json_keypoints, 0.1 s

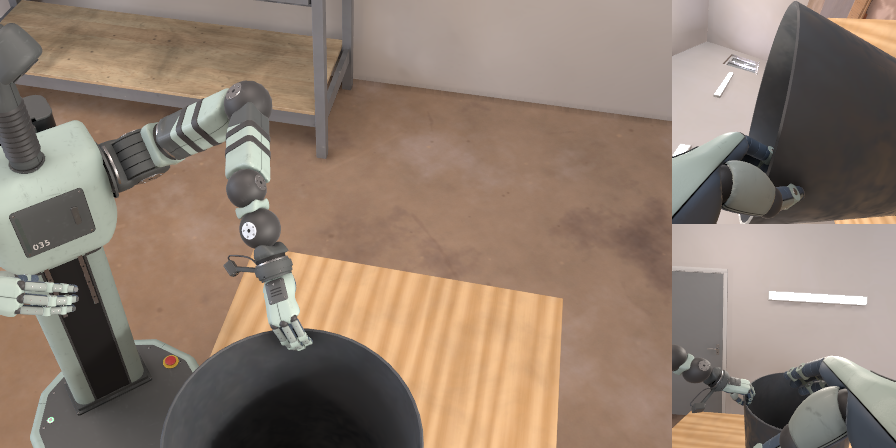R 488 -62 643, -15 80 -59, 86 40 32, 81, tips 13 -10 103, 18 89 104, 3 90 105, -11 90 102. L 633 264 433, 37 24 -90, -84 50 -21, 4, tips 12 -34 104, 18 -50 105, 3 -50 106, -11 -51 102. Camera 1346 -90 1552, -59 36 -72, 53 85 -1
{"right": {"points": [505.7, -157.5, 713.0, 444.3, -82.0, 626.6, 530.9, -42.0, 658.5], "thumb": [12.5, -10.3, 103.3], "index": [17.8, 89.0, 104.3], "middle": [3.3, 89.6, 105.3], "ring": [-10.6, 89.9, 102.2]}, "left": {"points": [589.2, 235.4, 540.8, 623.2, 270.1, 430.5, 643.0, 258.3, 435.4], "thumb": [12.5, -33.6, 104.4], "index": [17.6, -49.5, 105.4], "middle": [3.3, -50.1, 105.8], "ring": [-10.8, -51.1, 102.4]}}

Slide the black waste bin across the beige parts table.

{"right": {"points": [505.9, -158.1, 712.9, 444.5, -82.6, 626.5, 531.1, -42.7, 658.5]}, "left": {"points": [580.8, 241.5, 542.0, 616.2, 275.3, 431.9, 633.0, 265.3, 436.1], "thumb": [13.5, -41.6, 101.4], "index": [17.6, -43.5, 103.3], "middle": [3.3, -46.1, 103.8], "ring": [-10.5, -49.9, 101.8]}}
